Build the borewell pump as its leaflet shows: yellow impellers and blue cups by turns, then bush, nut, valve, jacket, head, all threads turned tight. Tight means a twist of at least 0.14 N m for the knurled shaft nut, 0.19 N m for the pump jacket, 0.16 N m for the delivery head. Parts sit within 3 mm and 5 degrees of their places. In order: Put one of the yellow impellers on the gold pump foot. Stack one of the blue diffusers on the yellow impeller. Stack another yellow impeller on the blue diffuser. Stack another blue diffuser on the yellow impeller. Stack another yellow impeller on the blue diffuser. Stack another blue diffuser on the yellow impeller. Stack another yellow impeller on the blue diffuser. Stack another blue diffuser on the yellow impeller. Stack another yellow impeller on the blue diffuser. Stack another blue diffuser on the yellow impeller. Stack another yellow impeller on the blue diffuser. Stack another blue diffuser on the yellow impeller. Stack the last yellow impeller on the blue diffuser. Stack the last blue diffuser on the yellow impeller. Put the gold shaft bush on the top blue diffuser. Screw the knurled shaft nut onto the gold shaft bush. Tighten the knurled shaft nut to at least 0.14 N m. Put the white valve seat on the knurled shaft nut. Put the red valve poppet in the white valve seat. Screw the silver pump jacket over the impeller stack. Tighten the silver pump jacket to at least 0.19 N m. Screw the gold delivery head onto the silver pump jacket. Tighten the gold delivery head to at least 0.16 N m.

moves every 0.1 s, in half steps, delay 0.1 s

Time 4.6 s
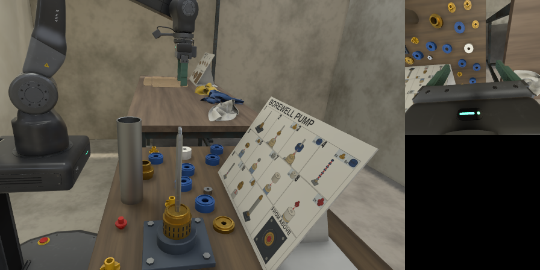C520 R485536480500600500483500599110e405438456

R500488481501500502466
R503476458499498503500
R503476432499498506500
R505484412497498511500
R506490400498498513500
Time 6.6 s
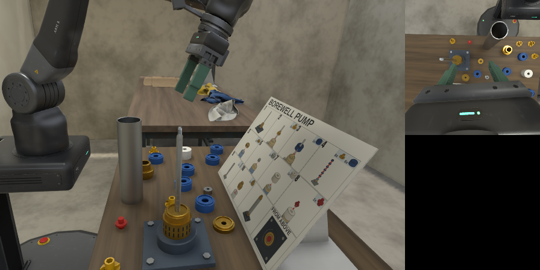C520 R492528384459590488471500596076e434450429

R504502411496496509500
R503506428495498508500
R501512448496498505500
R502518468
R499512487498498501500
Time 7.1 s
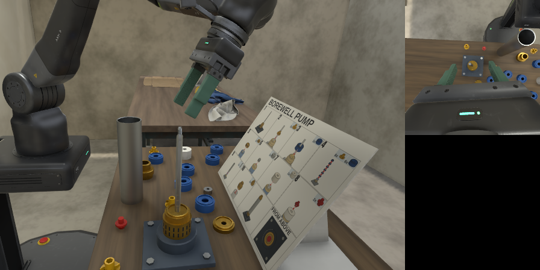C520 R494531364453587485469500595076e444458419

hold
hold
hold
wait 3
R495496503
hold
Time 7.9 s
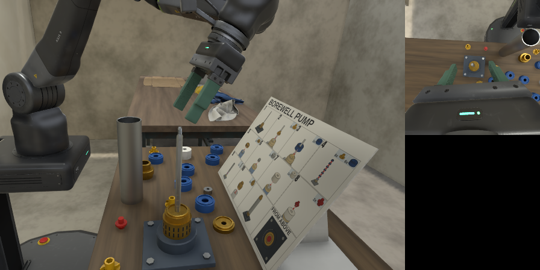C520 R494532363453587484468500595076e445459418

hold
hold
R508498516500500500460
R519502531499500503500
R529526548498498504500
R536554558499496506500
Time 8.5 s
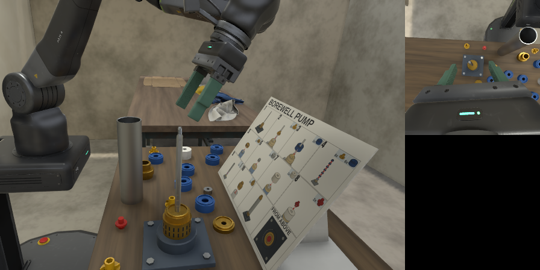C520 R496532366452586484468500595076e446460419

R533572564499496506500
R523580564497498507500
R505582562497498507500
R490584560497496507500
R472584554497496507500
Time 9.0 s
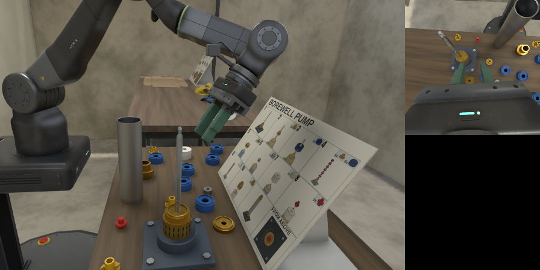C520 R503551382447582480465500594036e456467426

R456584551497496507500
R442580543499496506500
R436576537499496506500
R439572530499496506500
R450568526499498506500
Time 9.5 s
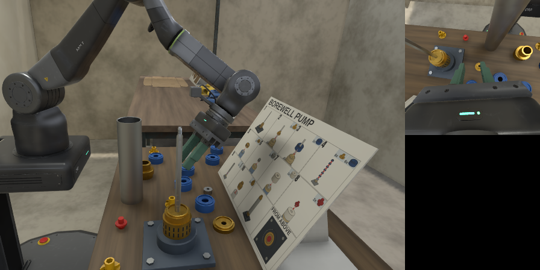C520 R491574394443578476462500592036e459469433

R470558516
R487546506
R496526500
hold
hold
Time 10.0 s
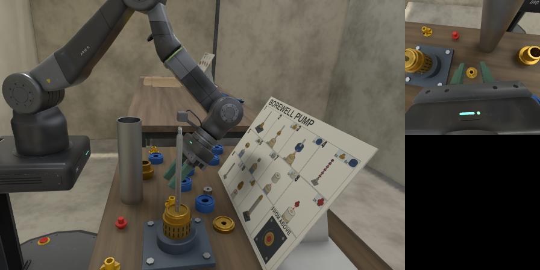C520 R484588398441577475461500592036e463473434

R498498501
R498500501500496500500
R499506498500484500500
R502512496500472500500
R505516497500464500500
R505518497499462498500
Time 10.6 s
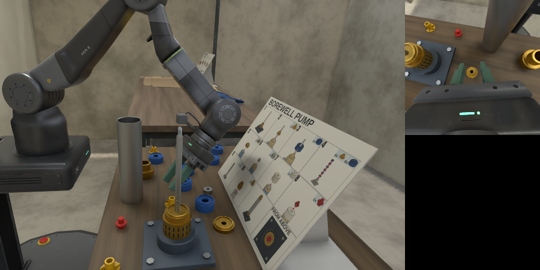C520 R484590397444577469451499587036e463473435

R502518496499464498500
R503518498500466500500
R502524499500478500500
R500530500
R499524498
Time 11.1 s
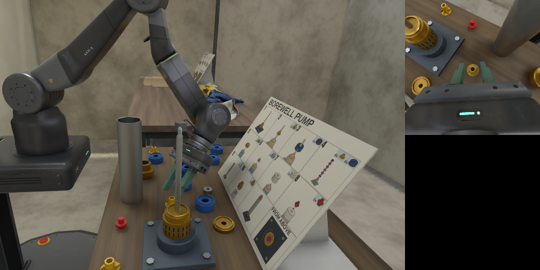C520 R486595397456577453427500568036e464474440

R500514500
R498504501
R498500501
hold
hold
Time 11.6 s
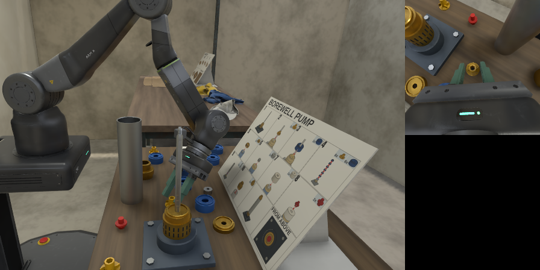C520 R486599396456577453427500568036e466477439

hold
R498498501500500500464
hold
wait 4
R497496499
R497476499
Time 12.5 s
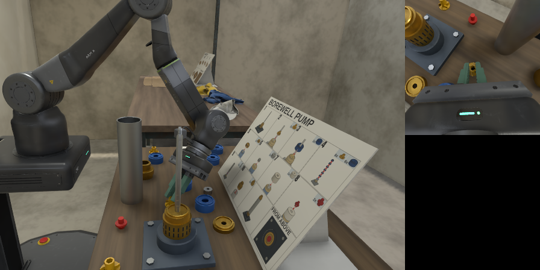C520 R486599397456577453427500568014e466477439

R500452500500498500500
R500428500499494498500
R501414497500490500500
R499404491500488500500
R501402486500488500500
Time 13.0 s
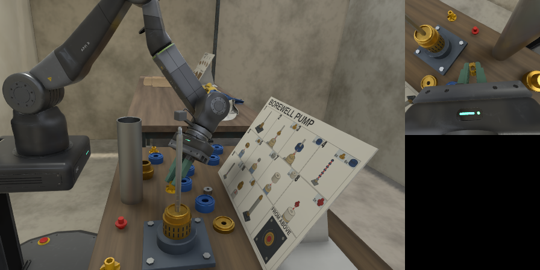C520 R486585396458577451424500565014e458467440

R502400480498488501500
R503400475498486501500
R506402471500484500500
R505404466500484500500
R505406462498486501500
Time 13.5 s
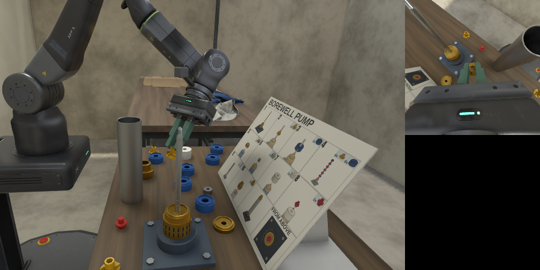C520 R487559390465577447416500555014e441453439

R505408459498486501500
R507410454500486500500
R507414446499486498500
R508426436499486498500
R510442428498486501500
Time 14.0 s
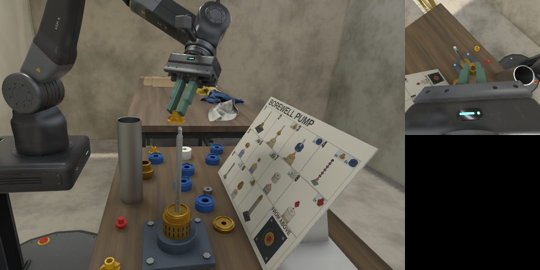C520 R489534378473577442410500543014e429446436

R511472425498488501500
R509500434500492500500
R504520460
R501528486499496498500
R498520501
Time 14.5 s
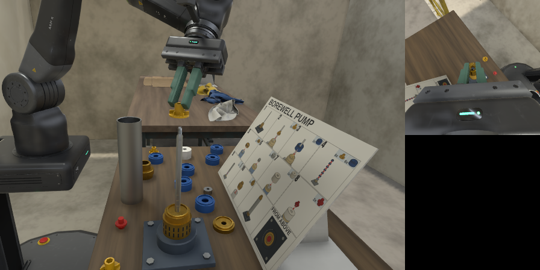C520 R492529361477577440406499535014e429447429

R497508502
hold
R498498501
hold
R498506504
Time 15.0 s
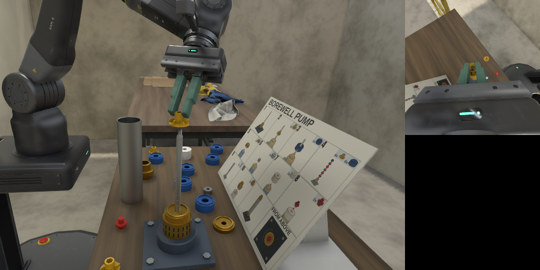C520 R492532360479577440406500534014e430447429

R498514504
R498518501
R498518501
R498520501
R498520501
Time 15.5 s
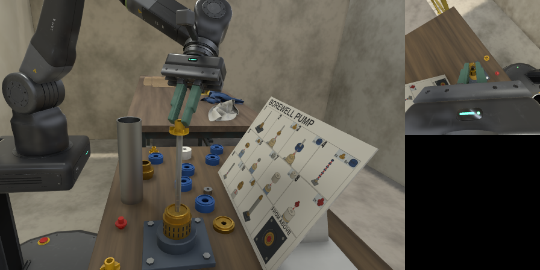C520 R492536361479577440406500534014e431448429

R497512502
R497504502
hold
hold
R496528500
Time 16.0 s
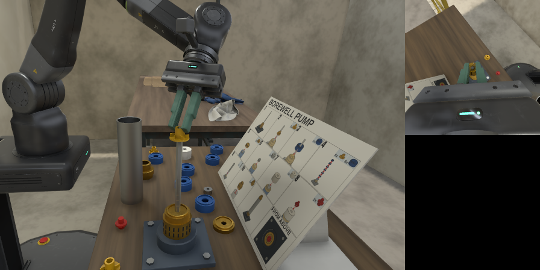C520 R492539361479577440406500534014e432449428

R496562500
R497584502
R496590500
R496594500
R497592502
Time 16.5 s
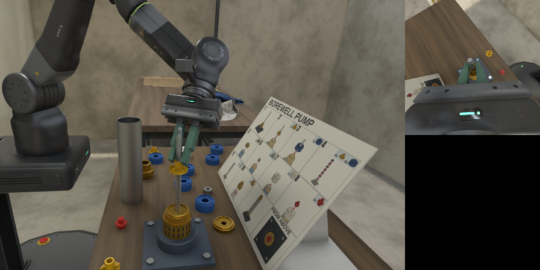C520 R492557361479577439406501533014e440454426

R497586502
R497572502
R497548502
R497528502
R497514502
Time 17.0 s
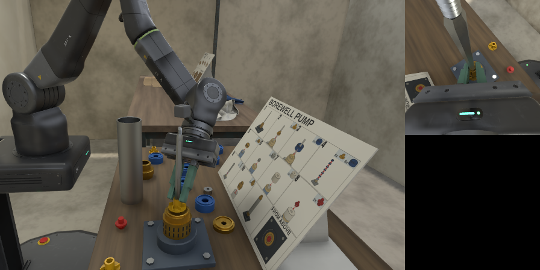C520 R492576361479577439406500533014e450463422

R497508502
R497504502
hold
hold
R497500502500502500521
hold
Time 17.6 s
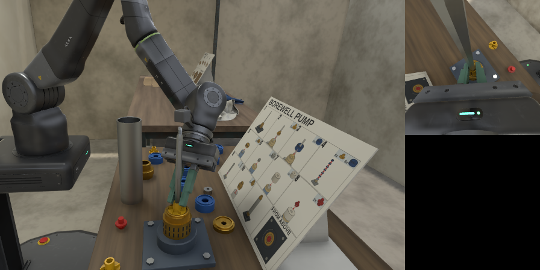C520 R492578361479577439406500533014e452464422

hold
hold
hold
hold
R501486509
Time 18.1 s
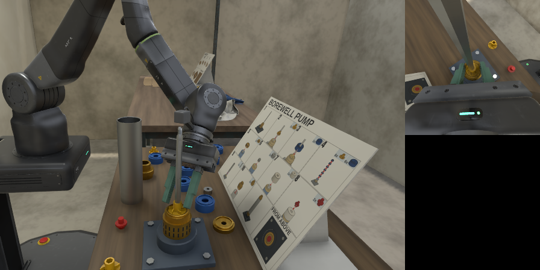C520 R492579361478576439406500534035e452464422

R506468525
R516458544500494500533
R523460564500488500500
R529480574500478500500
R531510577500470500500
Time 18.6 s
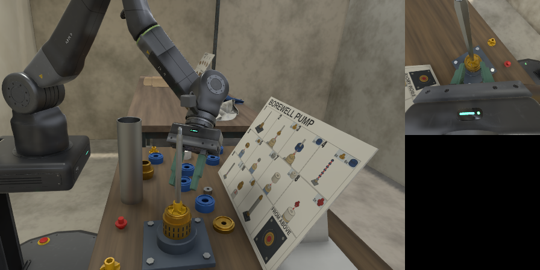C520 R496571369481577439405500530035e449460428

R530532575500466500500
R530540571500464500500
R526544566502464499500
R524550563502466499500
R520552548500474500500
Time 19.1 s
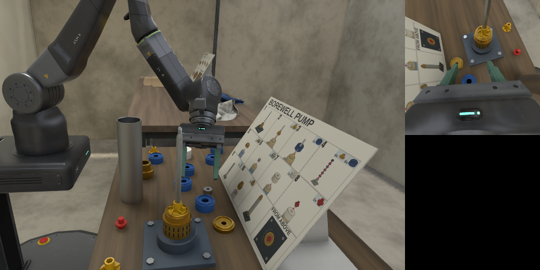C520 R504579389500576436400500499068e451461438

R510550524500484500500
R502538508
R498516501502498499500
hold
hold
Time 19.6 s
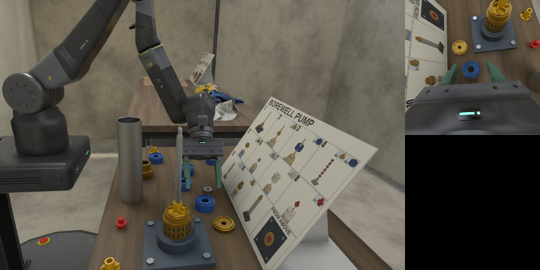C520 R507590396509577436401500486068e457466441

hold
hold
hold
R499498498
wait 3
R505520497
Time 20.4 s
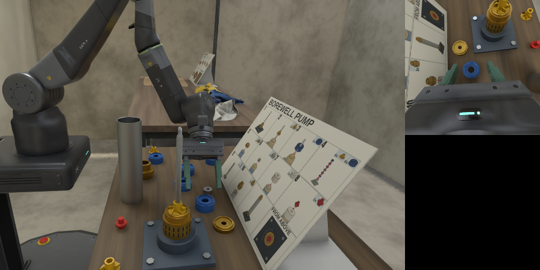C520 R507590395509577437401500486068e457466440

R511540495
R508548498
R502540499
R498528501
R498516501
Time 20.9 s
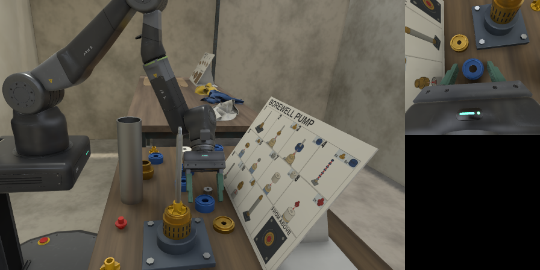C520 R509600395509577436401500486068e463473439

hold
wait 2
R498498501500500500460
R498500501500500500460
R498500501500500500460
R497498499500500500460
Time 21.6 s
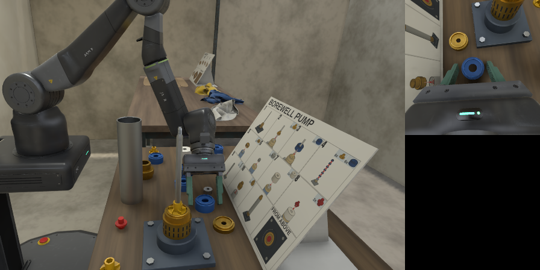C520 R509601395509577437401500486056e464475439

R497498499500500500490
R498498501500500500490
R498486501500500500490
R498464501
R497438499
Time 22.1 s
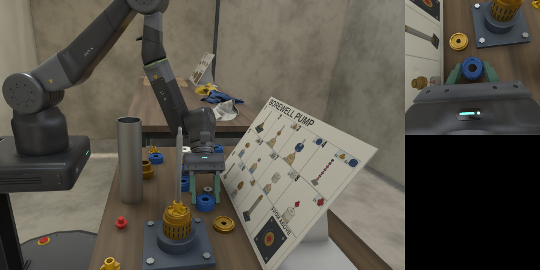C520 R509599395509577437401500486051e464474439

R499418498
R497404495
R494400490
R491398485
R489400479
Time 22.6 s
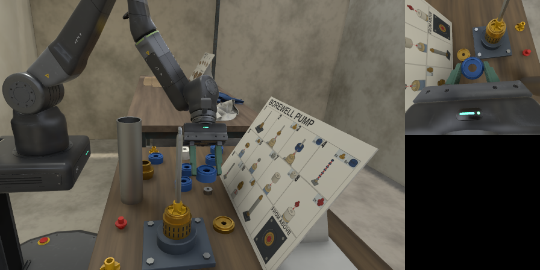C520 R508576393509577437401500485051e450460440

R486400473
R483402468
R482404467
R481406462
R478408457
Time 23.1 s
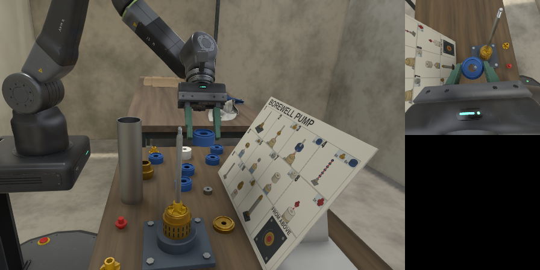C520 R504549385509577437401500485051e432448438

R475412452
R472422442
R467434431
R465458428
R465488432
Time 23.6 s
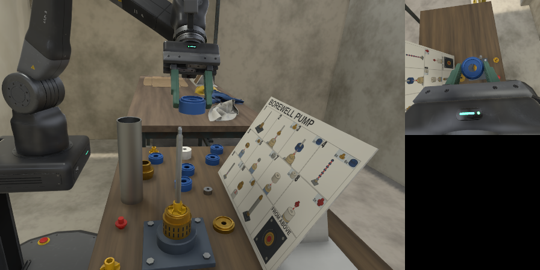C520 R497529369509577437401500486051e418441435

R474512450
R487528475
R497528495
R498514501
hold
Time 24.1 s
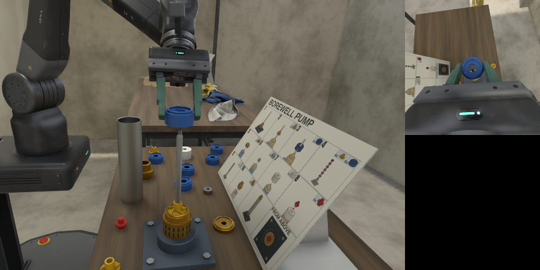C520 R493533360509577437401500486051e417441431

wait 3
R498498504
hold
hold
R498500501
hold
R498502501
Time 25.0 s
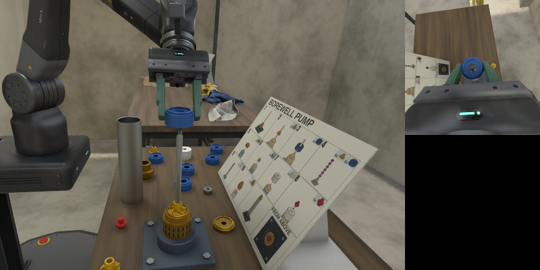C520 R493534360509577437401500486051e417441431

R498512501
R498526501
R498550501
R498570501
R498588501
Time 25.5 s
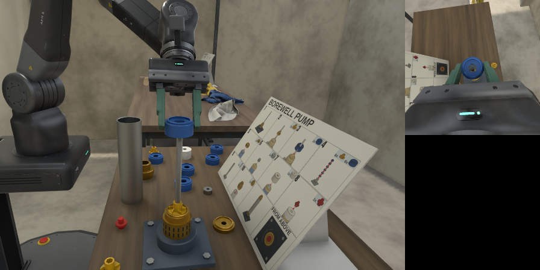C520 R493540360509577437401500486051e421443429

R498598501
R498602501
R498602501
R497592502
R498578504
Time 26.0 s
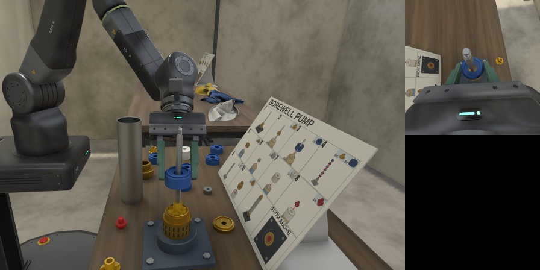C520 R493566360509577436401499486051e436452423

R497552502
R498528501
R498512501
R498508501
hold
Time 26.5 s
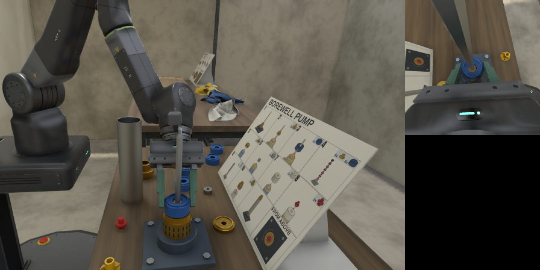C520 R493579360509577436401500486051e444458418

hold
R497502502500500500514
hold
hold
hold
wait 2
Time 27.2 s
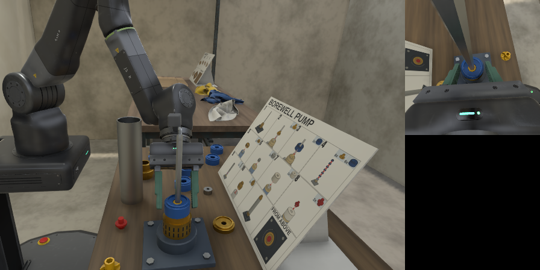C520 R493580360509577437401500485065e444459418

R498492504
R496476517
R493456535
R491436550
R491424555500502500471
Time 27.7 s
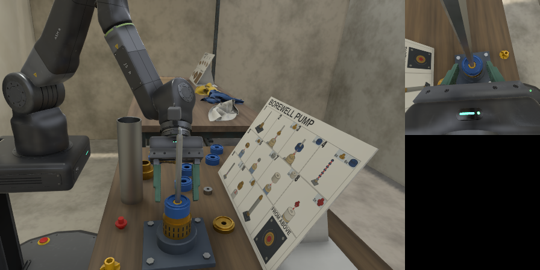C520 R492576364509577437401500485065e441455421

R493410546500508500500
R494404539500514500500
R493418554500518500500
R492442575500518500500
R491476592498520501500
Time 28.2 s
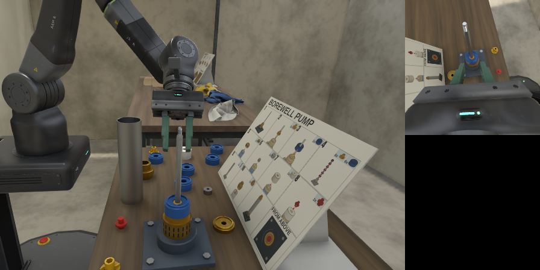C520 R491553377504577436400501494036e427445435

R488504599498522501500
R483524602500522500500
R476532599500522500500
R470538596501524502500
R463542593501524502500
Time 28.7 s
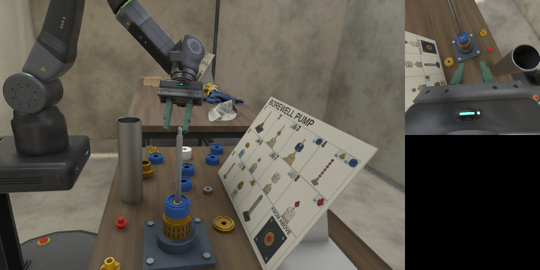C520 R487554403492576436401500513036e428445447

R456542588500524500500
R446542585500524500500
R438544578502524499500
R431544575502524499500
R425544569500524500500
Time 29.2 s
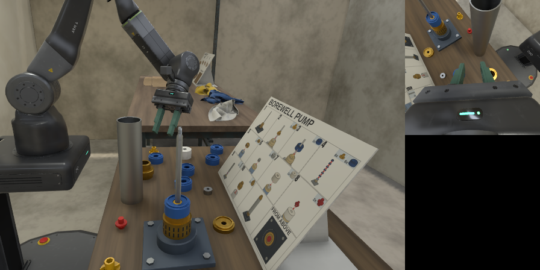C520 R474565427478576439406500534036e431448459

R423544566500522500500
R421544563500520500500
R419544559501520502500
R425544551503518501500
R440546539502516499500
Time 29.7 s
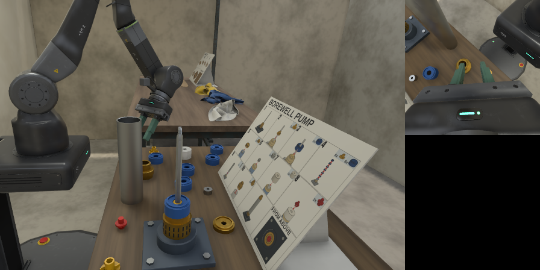C520 R454577445466576444415500552036e431451471

R461548524
R483544510500506500500
R496526500
R499510498
hold
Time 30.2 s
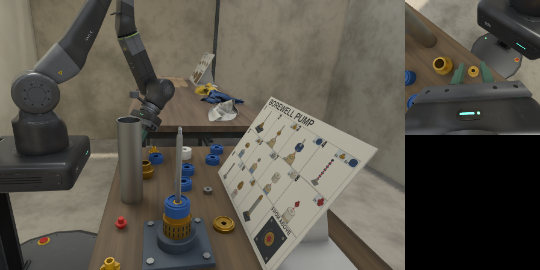C520 R445588451462576447419501559036e435457480

hold
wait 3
R500500496
hold
hold
hold
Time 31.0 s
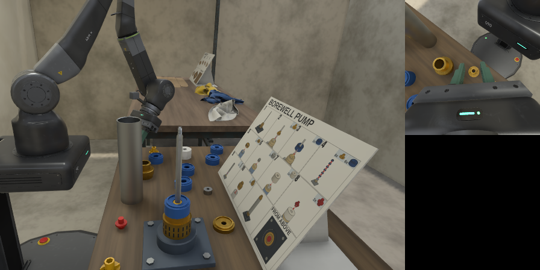C520 R445588451462576448419500559036e436457479

R499522498
R499544498500502500500
R499548498
R500536500
R499524498502500499500
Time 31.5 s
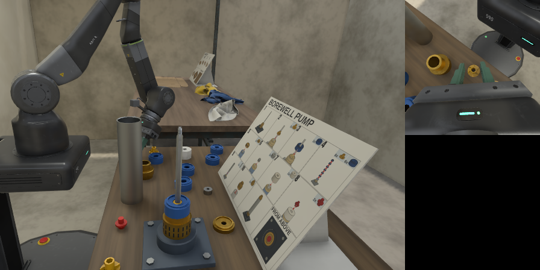C520 R445595451462576448420500560036e441463483

R499514498
R499506498
hold
hold
R497498499500500500464
hold
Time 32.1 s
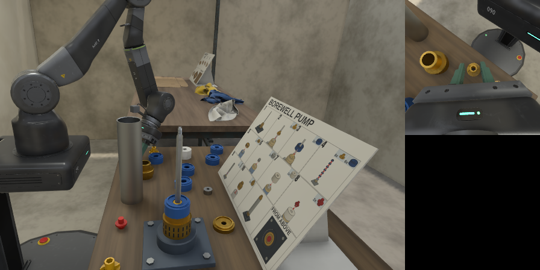C520 R445599451462577448420500560036e444466484

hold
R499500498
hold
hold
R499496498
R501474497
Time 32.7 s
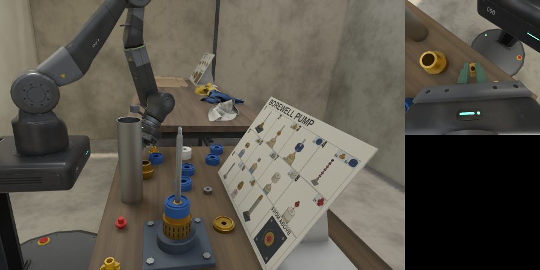C520 R445599451462577448420500560014e444466484

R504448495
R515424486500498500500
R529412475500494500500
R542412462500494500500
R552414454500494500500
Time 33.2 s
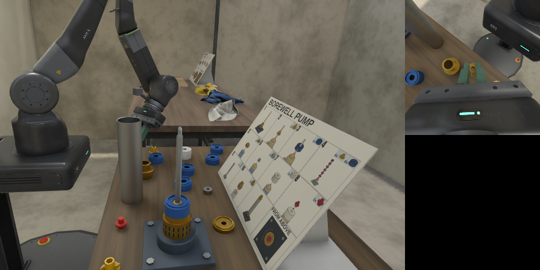C520 R450582447463577448418500557014e435455475

R558416450498492501500
R559420447498492501500
R560422444498492501500
R560424442499492498500
R558426438499492498500
